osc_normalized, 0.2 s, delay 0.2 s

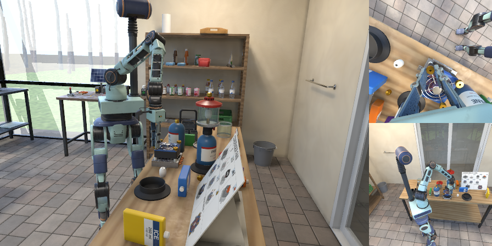R 502 130 122, 0 0 -100, -98 -22 0, 24. Base. Camera 1715 -202 573, -90 36 -26, 37 93 3

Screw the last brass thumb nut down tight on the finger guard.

[0.012, 0.004, -0.001, 0.005, -0.002, 0.128, 0.81, 0.000, 0.000, 0.000]
